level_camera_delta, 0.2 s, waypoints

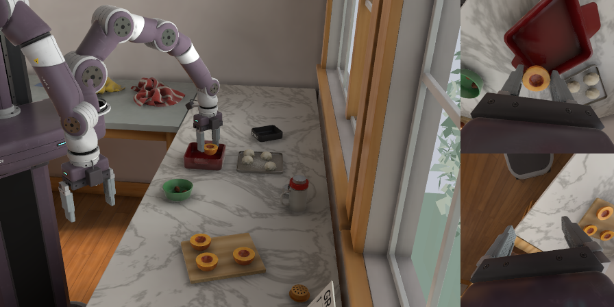R -321 634 1001, 0 100 0, 72 0 69, 94. L -69 765 1625, 0 100 -1, 78 0 63, 54. Base. Camera 854, 1 44 90, 100 -1 0

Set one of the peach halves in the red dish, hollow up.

R500500500500500500500 L496502519501500500499 B500500500
